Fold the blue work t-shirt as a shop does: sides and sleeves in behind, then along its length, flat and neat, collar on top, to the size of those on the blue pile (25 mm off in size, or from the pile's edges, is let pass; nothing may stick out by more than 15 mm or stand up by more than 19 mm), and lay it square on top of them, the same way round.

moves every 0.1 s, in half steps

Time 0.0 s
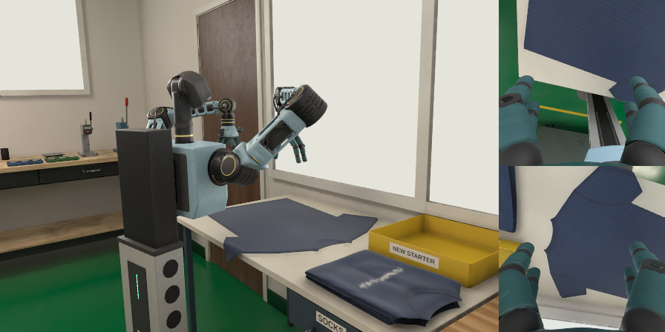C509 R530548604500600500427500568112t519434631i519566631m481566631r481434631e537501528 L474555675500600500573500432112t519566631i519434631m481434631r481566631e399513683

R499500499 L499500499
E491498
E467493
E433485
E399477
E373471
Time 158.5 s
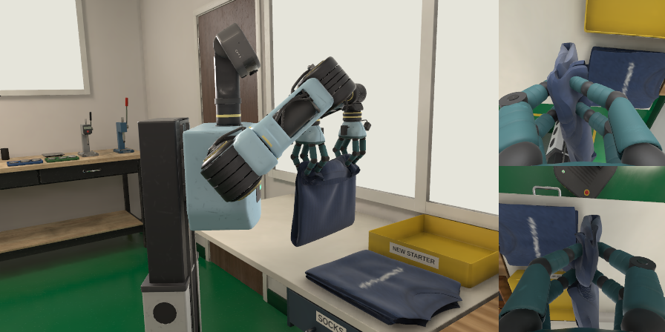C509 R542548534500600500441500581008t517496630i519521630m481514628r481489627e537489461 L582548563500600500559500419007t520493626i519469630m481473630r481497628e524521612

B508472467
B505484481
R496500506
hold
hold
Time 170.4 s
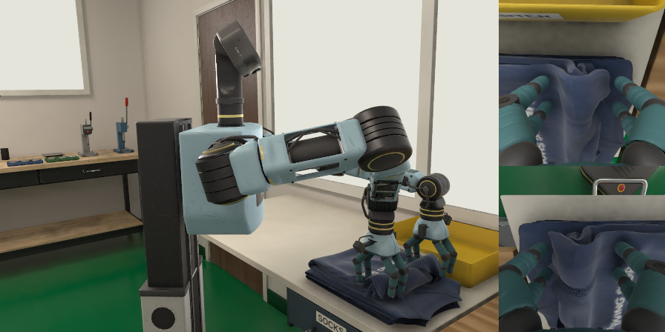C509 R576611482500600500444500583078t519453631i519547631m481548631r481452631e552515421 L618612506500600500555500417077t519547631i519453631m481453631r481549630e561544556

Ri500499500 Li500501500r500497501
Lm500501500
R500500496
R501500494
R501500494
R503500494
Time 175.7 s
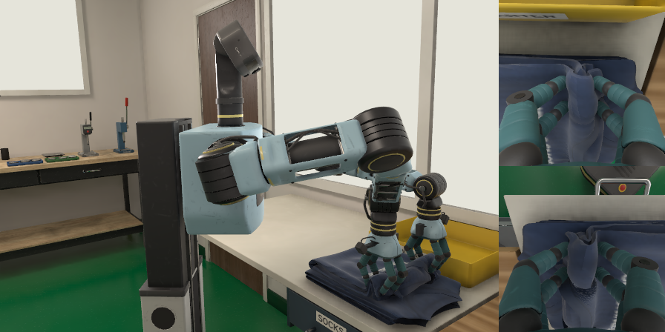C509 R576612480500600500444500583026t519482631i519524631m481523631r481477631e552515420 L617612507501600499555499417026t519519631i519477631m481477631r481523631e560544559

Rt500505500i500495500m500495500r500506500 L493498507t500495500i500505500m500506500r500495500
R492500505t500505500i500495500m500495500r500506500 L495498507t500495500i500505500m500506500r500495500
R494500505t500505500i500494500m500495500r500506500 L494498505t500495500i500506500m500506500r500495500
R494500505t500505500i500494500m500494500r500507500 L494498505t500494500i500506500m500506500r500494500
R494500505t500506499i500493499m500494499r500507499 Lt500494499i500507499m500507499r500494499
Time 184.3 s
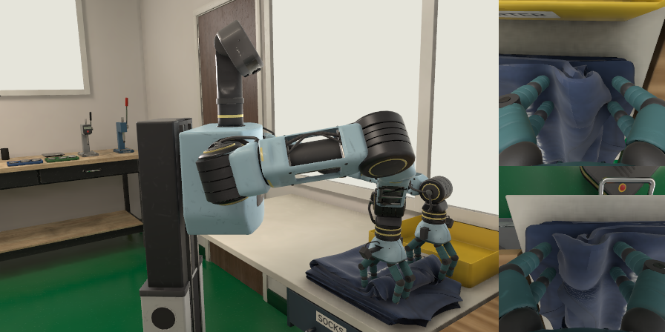C509 R578613478499600502445497583075t518456631i519547631m481548631r481456631e552517418 L618613505498600502555503417076t519544631i519452631m481453631r481543631e561544553

R505480490508500503500i500501500m500503499 L505478488508500503500i500501500m500497500
R505482490506500503500i500497500m500497500 L505480488509500505500i500504500m500503500
R505484490506500503500m500495500 L503482490m500505500
R503488492504500504500 L501488492504500504500
hold
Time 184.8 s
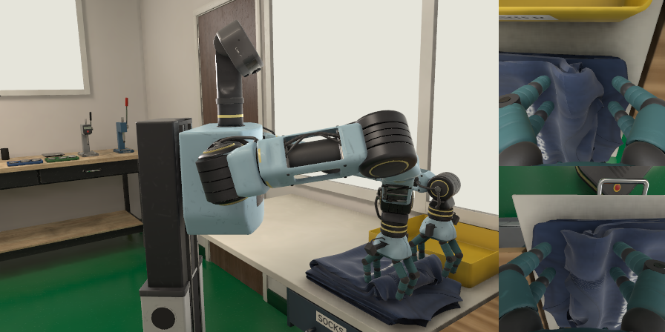C509 R579610476496600507445492583073t518456631i519545631m481545631r481456631e551516414 L620610503495600507555508417073t519544631i519455631m481455631r481544631e562542547

hold
hold
L496498502
hold
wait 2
R494498505502500502500t500508500i500491500m500491500r500508500 L494496503502500500500t500491500i500509500m500509500r500492500
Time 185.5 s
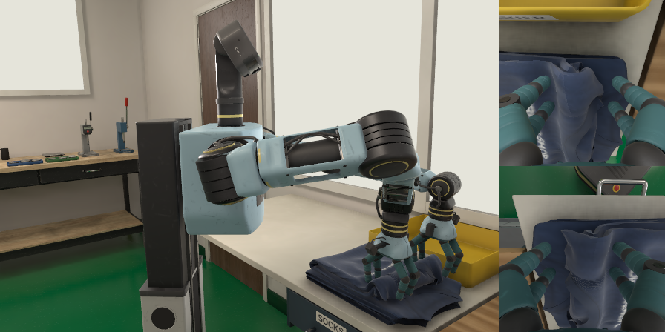C509 R579610476496600507445492583073t518456631i519545631m481545631r481456631e551516413 L620610503495600507555508417073t519544631i519455631m481455631r481544631e562542546

R491496509504500502500t500512500i500487500m500488500r500512500 L493496507504500502500t500487500i500512500m500513500r500488500
R491494509504500504500t500512500i500488500m500488500r500512500 L493496509506500501500t500488500i500512500m500513500r500488500
R491496509504500504500t500512500i500488500m500488500r500512500 L493496509t500488500i500512500m500512500r500488500
R493496507504500504500t500512500i500488500m500488500r500512500 L493496507504500502500t500488500i500512500m500512500r500488500
R493498507504500502500t500512500i500488500m500488500r500512500 L493498507504500504500t500488500i500512500m500512500r500488500
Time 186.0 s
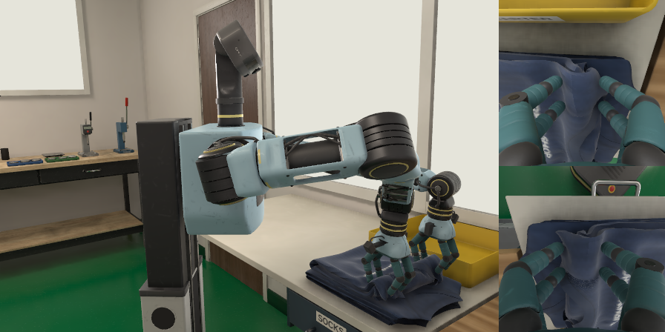C509 R578609478493599509445489583040t518473631i519529631m481529631r481471631e551517413 L619609505494599510555511417040t519526631i519471631m481471631r481529631e562542546

R493498507504500502500t500511500i500488500m500488500r500512500 L491498507504500504500t500490500i500512500m500512500r500487500
R493500509504500502500t500505500i500495500m500495500r500505500 L491498509504500504500t500495500i500507500m500505500r500494500
R493500509504500502500t500504500i500495500m500495500r500506500 L491498509504500502500t500497500i500505500m500505500r500494500
R493500509504500504500t500503499i500497499m500497499r500504499 L493498509504500502500i500503499m500503499r500496499
R491500509504500504500t500507498i500490497m500490497r500510497 L491500509504500502500t500494498i500509497m500509497r500490497
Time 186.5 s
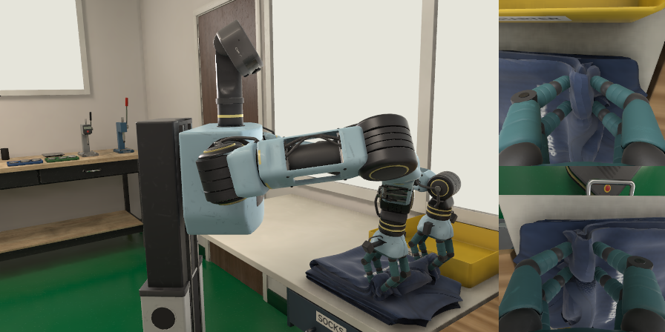C509 R577609479492599512445485582020t518483631i519519631m481520631r481481631e551518412 L618609506492599512555515418021t519517631i519481631m481481631r481518632e562542546

R491500509t500510496i500484494m500484494r500516494 L491500509504500504500t500490497i500515495m500515495r500485494
R491502509504500502500t500510496i500484494m500484494r500516494 L491502511t500489496i500516494m500516494r500484493
R491502509504500502500t500508497 L491504511504500502500i500513495r500487495
R491504509504500502500t500506498i500490497m500490497r500511496 L491504511504500502500t500494498i500510497m500510497r500490497
R493504509504500502500i500491497m500492497r500509496 L491504509t500496499i500507498m500507498r500493498
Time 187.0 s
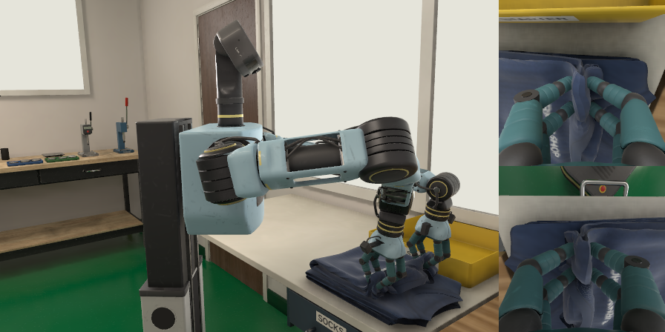C509 R576610481490598515445482582011t518487630i519514630m481514629r481486630e551519412 L616610508491598515554518418011t519512630i519485630m481486630r481513630e562542547

R493506509504500502500t500505499i500492498m500493498r500508497 L491504509504500502500t500497499i500506498m500505498r500494498
R493506509t500504499i500493498m500493498r500507498 L491506509t500498500i500505499m500504499r500496499
R493508509502500502500i500494498m500494498r500506498 L493508509502500502500t500499500i500503499m500503499r500497499
R493508507502500502500t500503500i500495499m500495499r500505499 L493508509502500502500i500502499m500502499r500498499
R493508507t500502500i500497499m500497499r500504499 L493508509t500499500i500502499m500502500r500498500
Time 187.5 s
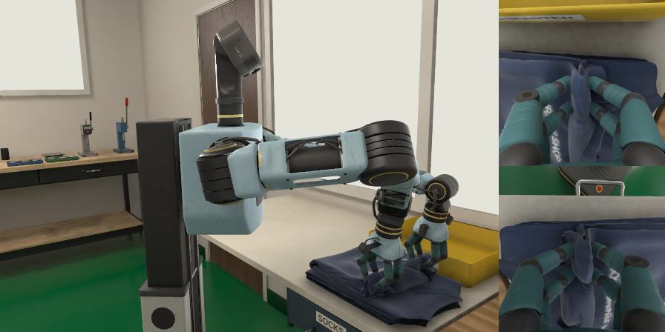C509 R575611483489598517446480582012t518487630i519515630m481515630r481486630e552520413 L615611510490598517554520418014t519513630i519484631m481484631r481514630e562542548

R493506507t500501500m500498500r500503500 L493506507m500502500r500499500
R495506507i500498500r500502500 Lt500500501i500502500m500502500
Rm500498500 L494504505m500502500r500499500
Rt500501500i500498500m500498500r500502500 Li500502500
Ri500498499 Lr500498500
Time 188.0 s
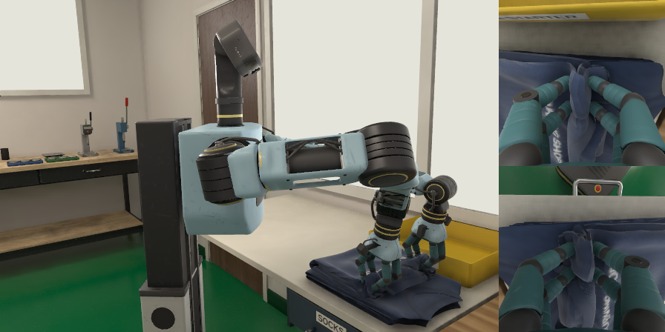C509 R574611484489598517446479581014t518487631i519517631m481517631r481484631e552521413 L615612511489598517554520418016t519514631i519482631m481483631r481515631e562543549

Rm500498499r500501499
hold
hold
Rr500502500
Ri500498500m500499500
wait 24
Rt500499500i500498499r500501500
Rt500494501i500503500m500503500r500496500 Lt500505500i500498500m500497500r500504500
Rt500486501i500511500m500511500r500488500 Lt500514500i500490500m500489500r500513500
Rt500482500i500516500m500515500r500484500 Lt500518500i500485500m500484500r500517500
Rt500484500i500515500m500514500r500485500 Lt500516499i500486499m500485499r500516499
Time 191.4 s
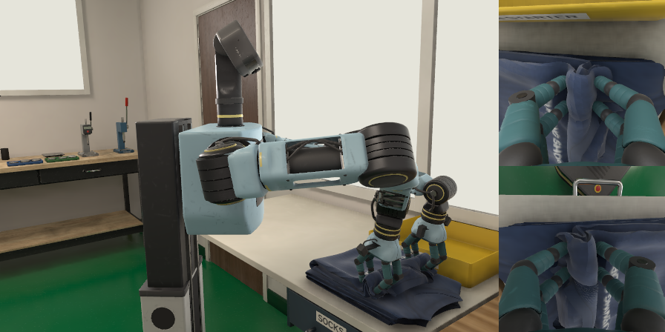C509 R574612484489598517446479581035t518474632i519526632m481526631r481475631e552521414 L615612511489598517554521418035t519526632i519475632m481475632r481525632e562543549

Rt500490499i500509499r500488499 Lt500512499i500491499m500491499r500512499
Rt500497500i500503500m500504500r500495500 Lt500505499r500505499
R498498498i500501500r500499500 Lt500501500i500499500m500499500r500501500
Rt500501500 Lt500498500
R500502498 L500500498t500497500i500505500m500505500r500495500
R500502496 L500502496t500493500i500511499m500511499r500489499
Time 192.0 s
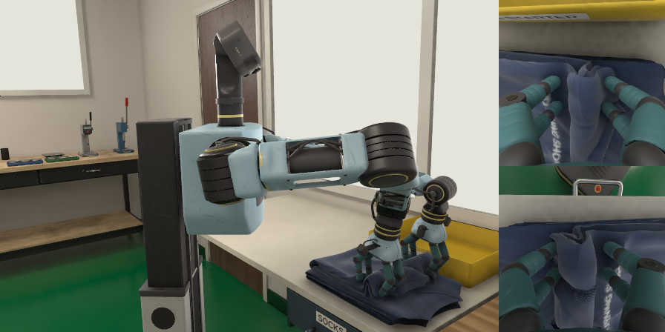C509 R574612484489598517446479581052t518466631i519534631m481534631r481466631e552521413 L615612511489598517554521418051t519534631i519467631m481467631r481534631e562543549

R500504496 L500504496t500491499i500514498m500514498r500486498
R501502494 L500506496t500493499i500510498m500510498r500491498
L500506496t500495499i500506499m500506499r500495499
R502502496 L500506496t500497500i500502500m500502500r500498500
R500504496 L500506498t500499501i500500501m500500501r500499501
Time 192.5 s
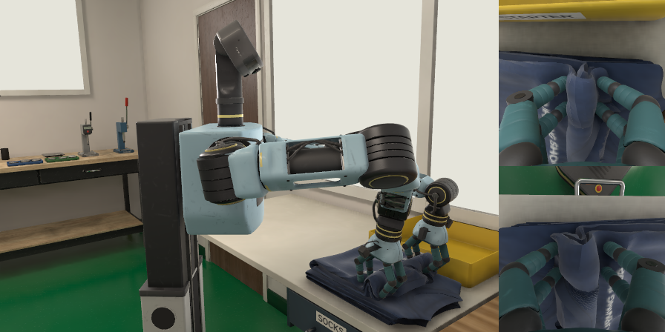C509 R575613483489598517446479581052t518466631i519534631m481534631r481466631e552521413 L615613510489598517554521419030t519525630i519479629m481479629r481522629e562543547

R501504494 L500506496m500499501r500500501
hold
R501502494 L500504496
L500502496
R500504496 L500502496
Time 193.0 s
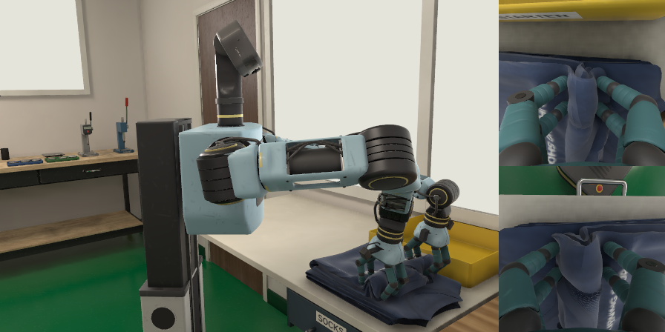C509 R575613482489598517446479581052t518466631i519534631m481534631r481466631e552522412 L616614509489598517554521418030t519525631i519478630m481478630r481522630e562544545

R500502498
R500502498 L498502498r500502501
Li500500501
hold
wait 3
R500494498498500498500t500489500i500510500m500511500r500490500 L498496498498500500500t500501501i500499500m500498501r500503501
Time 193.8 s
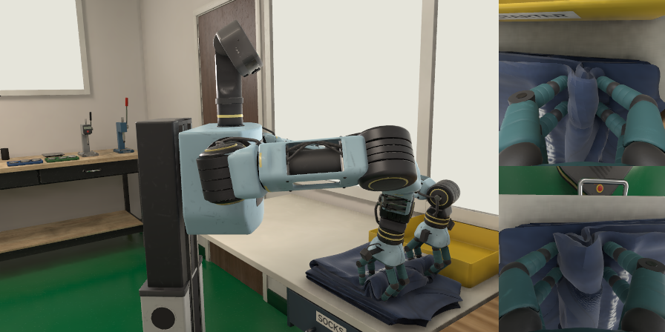C509 R575614482489598517446479581052t518466631i519534631m481534631r481466631e552522412 L616614509489598517554521418031t519525631i519478631m481478630r481522630e562544545

R503490494 L500490498t500506501i500493500m500492501r500508501
R505488491496500496500r500491500 L502486496496498498500t500512501i500486500m500486501r500515501
R505488490494500497500 L501484494494498497500t500513500i500485500m500485500r500515500
R505486488491500495500 L501484494491500495500r500512500
R505486488491500495500 L501484494491500495500r500506500
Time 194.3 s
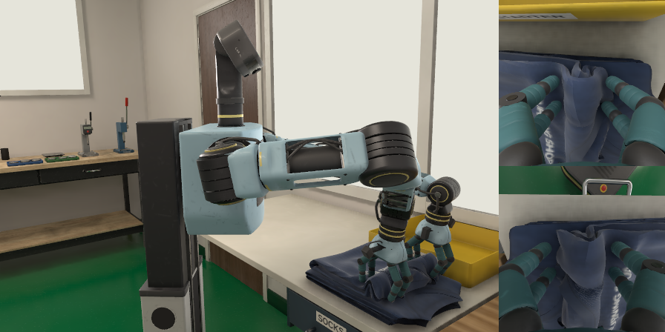C509 R577612480491599514445483582072t518455631i519543631m481544631r481456631e552520412 L617612508490598514555517418058t519538631i519464632m481464631r481536631e562543546

R505486488491500495500 L501484494491500495500
R505488488491500495500 L501486492491500495500m500499500
R505490490491500495500 L501490494493500495500
R501494494
R500498498498500498500 L498496498498500498500
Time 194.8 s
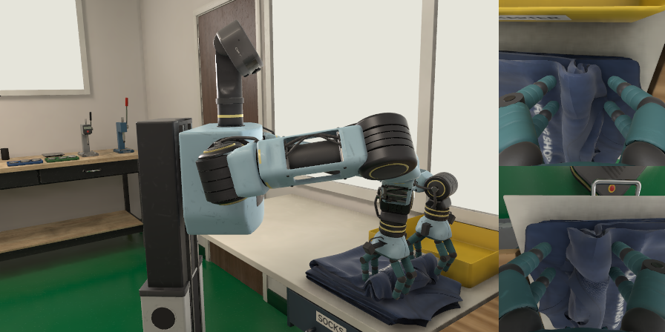C509 R578610478494599509445489583072t518455631i519544631m481544631r481456631e551517413 L618610507494599510555511417061t519539631i519461631m481461631r481539631e562542549

hold
hold
hold
hold
R496498500t500504500i500496500m500496500r500505500 L496498502498500498500t500495500i500504500m500505500r500495500
R494498503498500498500t500505500 L496498504496500498500i500505500
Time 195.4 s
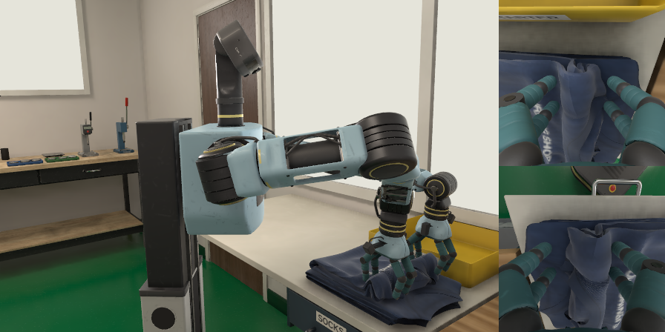C509 R578610478494599509445490583069t518457631i519542631m481543631r481458631e551517413 L617610506494599509555510417058t519537631i519463632m481463631r481537631e562542550

R494500505496500498500r500505500 L494498505t500495500m500505500
R494500505t500505500i500496500m500496500r500505500 L494500505496500498500t500495500i500505500m500505500r500495500
R494500505496500498500t500505500i500496500m500496500r500505500 L494500503496500496500t500495500i500505500m500505500r500495500
R494500505t500505500i500496500m500496500r500505500 L496500504t500495500i500505500m500505500r500495500
R494500505496500496500t500505500i500495500m500495500r500505500 L494500503496500496500t500495500i500506500m500505500r500495500
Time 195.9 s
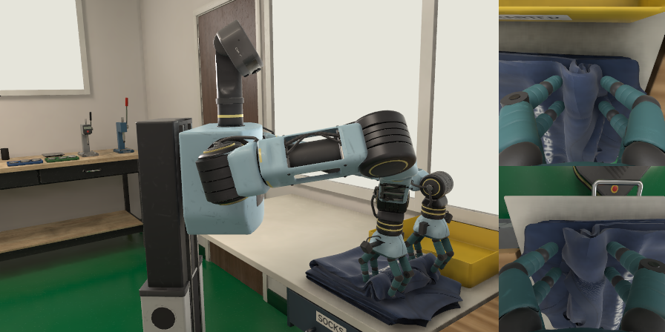C509 R577610479495600506445492583057t518465631i519537631m481538631r481465631e552516415 L617610507496600506555507417044t519529631i519470632m481470631r481530631e562543553

R494500505t500505500i500495500m500495500r500505500 L494500503t500494500i500506500m500505500r500495500
R494500505496500496500t500505500i500495500m500495500r500505500 L494500503496500498500t500494500i500506500m500505500r500494500
R494502505t500505500i500495500m500495500r500505500 L496500504t500494500i500506500m500505500r500494500
R494502505t500505500i500495500m500495500r500505500 L496500504496500498500t500494500i500506500m500505500r500494500
R494502505498500498500t500505500i500494500m500495500r500505500 L494500505t500494500i500506500m500505500r500494500
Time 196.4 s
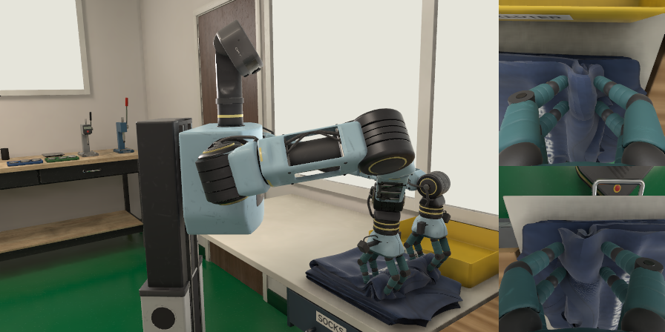C509 R577610480497600504445495583042t518472631i519530632m481531632r481471631e552516417 L617610508497600503555504417027t519521631i519478632m481477631r481522631e561543556

R494502505496500498500t500505500i500494500m500494500r500505500 L494502505498500496500t500494500i500506500m500505500r500494500
R494500505496500496500t500505500i500494500m500494500r500505500 L494502505498500498500t500494500i500507500m500505500r500494500
R494500505t500505500i500494500m500494500r500505500 L494502505496500498500t500494500i500507500m500505500r500494500
R495502507498500496500t500505500i500494500m500494500r500505500 L494500505496500498500t500494500i500507499m500506500r500494500
R495502507498500498500t500505500i500494500m500494500r500505500 L494500505t500493500i500508499m500506500r500493500
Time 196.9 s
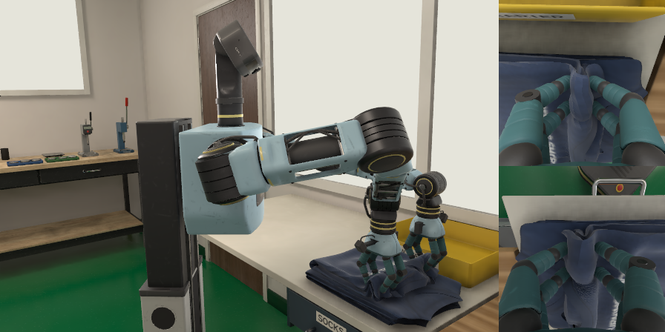C509 R576611481499600502445498583027t518479631i519522632m481523632r481478631e552515419 L616611509499600501556501417015t519514632i519483632m481482632r481516632e560543559

R495502507498500498500t500505500i500494500m500494500r500505500 L494502505498500498500t500493499i500509498m500506499r500493499
R494502505498500498500t500506500i500494500m500494500r500505500 L494502503498500498500t500497499i500504499m500507499r500492499
R494502505498500498500t500506500i500493500m500493500r500506500 L496502502i500504498m500508499r500491498
R494500503t500506499i500493499m500493499r500506499 Lm500505499r500496499
R494500503t500506499i500492499m500493499r500506499 L496500502t500492497i500512496m500509497r500491496
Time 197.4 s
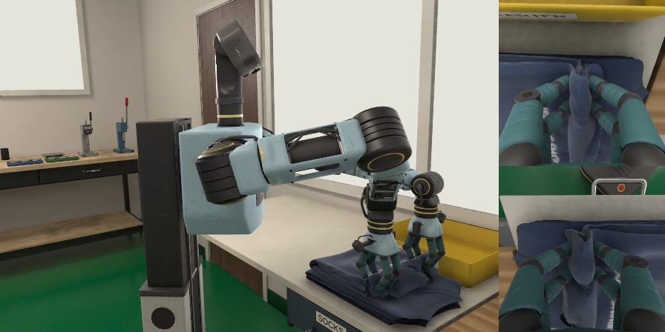C509 R575611482500600500445500583015t518485632i519517632m481517632r481483632e552515421 L616611509500600500555500417015t518513632i519482632m481483633r481514633e560543561

R496500502t500506500i500492499m500492499r500507500 L496500502t500488495i500518493m500515493r500485493
Rt500501500i500496499 Lt500485494i500522491m500519491r500480490
Rt500501499m500497499r500507499 Lr500481491
Rt500506498i500490497m500492497r500507497 L498500500
Rt500511496i500484494m500486494r500513494
Rt500515494i500478491m500479491r500519491
Rt500514494i500478490m500479491
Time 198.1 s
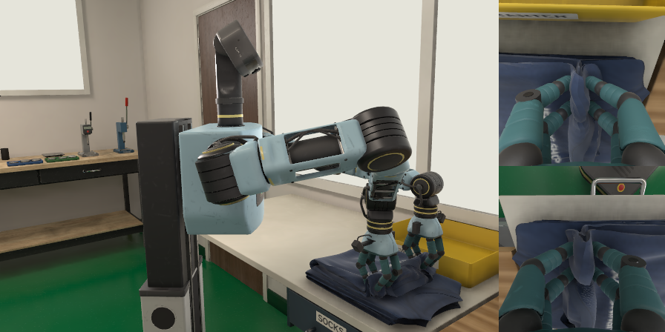C509 R575611482500600500445500583011t518488631i519515632m481515632r481486631e552515422 L615611510500600500555500417011t518510631i519484632m481485631r481512631e560544561

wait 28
R498492500498500498500 L498492500498500498500
R498486498494500497500 L498486500495500494500
R498480498491500495500m500481492 L498480498493500493500
R498478498491500495500 L498478498491500493500
R498480496491500495500 L500478496491500495500
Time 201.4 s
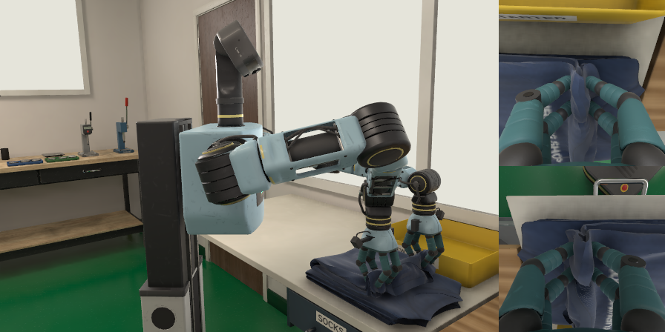C509 R575609482502600497445504583011t518488631i519514632m481514632r481486631e552513423 L616609510503600497555496417011t518510631i519484632m481485631r481512631e559543564

R499482494491500493500 L501480494491500495500
R501484492489500493500 L503484492490500495500
R503486490489500493500 L503486490489500493500
R507488485489500493500 L505488486489500493500
R508488481489500493500i500480491 L506488481489500493500
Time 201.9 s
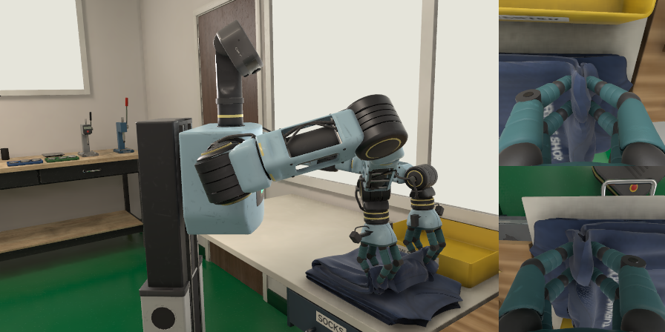C509 R576606481506599490445512583011t518487631i519514632m481514632r481486631e551510425 L617606508507599490555488417010t518511632i519484632m481485631r481512631e558542567

R510488477487500493500 L510488477487500493500
R512490475487500491500 L512488475487500491500
R514490473487500491500 L514490473487500491500
R514492473489500491500 L514492473489500491500
R512494473489500493500 L514494473489500493500
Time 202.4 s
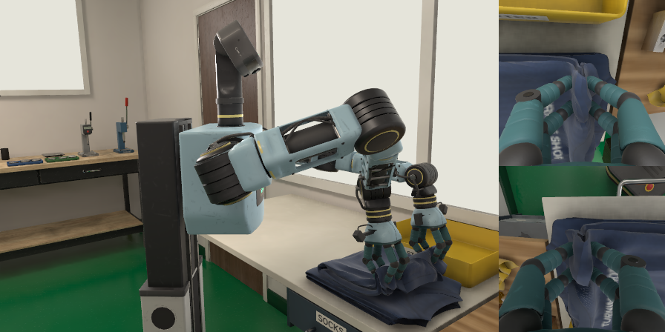C509 R579604476512598482446521581011t518487631i519514632m481514631r481486631e550507426 L619604503512598482554479419010t518511632i519484632m481486631r481512632e558543566

R512496473489500493500 L514496473491500493500
R512498475491500495500 L512498475491500495500
R512498477491500495500 L510498477491500495500
R510500479493502495500 L510500479491500495500
R510500479493502495500 L510500479491500495500
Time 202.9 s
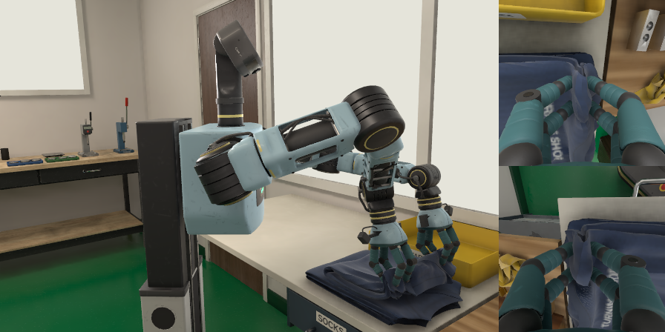C509 R582604471515596477447528580011t518487631i519514632m481514631r481486631e550506426 L623604498515596477553472420010t518511632i519484632m481486631r481512632e559544564

R508502481493500495500 L508502479493500495500
R510504479493500495500 L508502479493500495500
R510504479494500497500 L510504481
R510506479494500497500 L510504481496500496500
R508506481 L508506481496500496500
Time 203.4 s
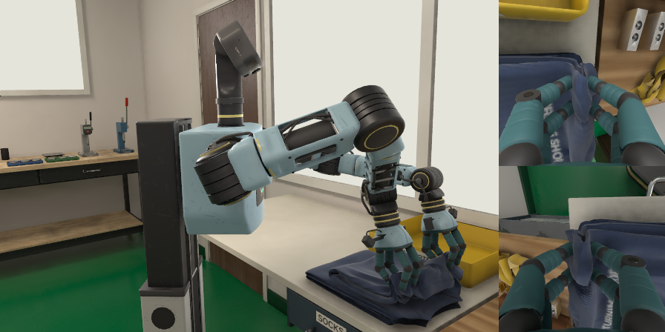C509 R584604467518595473448532579011t518487632i519514632m481514631r481486631e550506426 L625605494518595473552468421010t518511632i519485631m481486631r481512632e559545561

R508508481496500496500 L508506481496500496500
hold
L501502492
hold
hold
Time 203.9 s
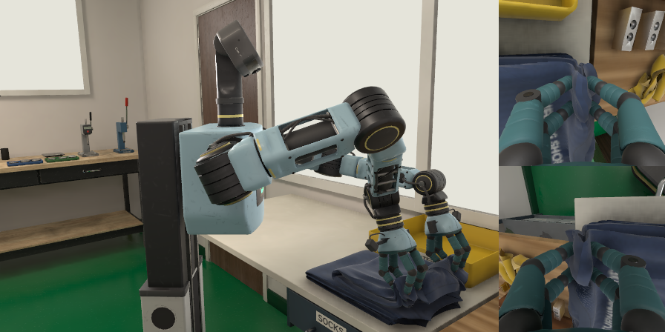C509 R586606465519594471448534578011t518487632i519514632m481514631r481486631e550506426 L626606492519594472552466422010t518511632i519485631m481486631r481513632e560546559

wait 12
R500504496 L500502498498500498500
R499510494498500498500e506516495 L500508496
R501514494e507524493 L500512496
R499514494e507524493 L500514496498500498500
R500514496498498498500e506520497 L500512496
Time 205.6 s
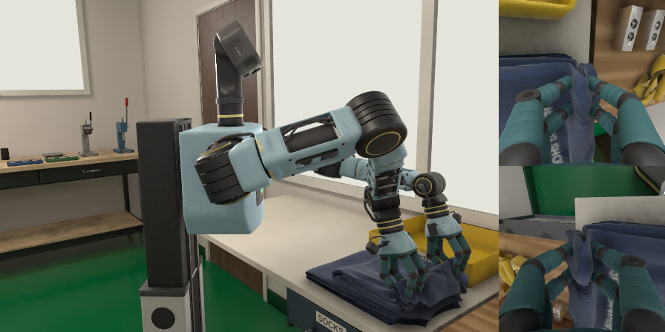C509 R586607464519594471448535578011t518487632i519514632m481514631r481486631e551509425 L627607491519594471552465422010t518511632i519485631m481486631r481513632e560546559

R498512498 L498510498496498498500
R498510500498500498500 L498508500
R496510500498500498500 L498508502498500498500
R498508500 L498508500498500498500
R498506500498500498500 L496508500
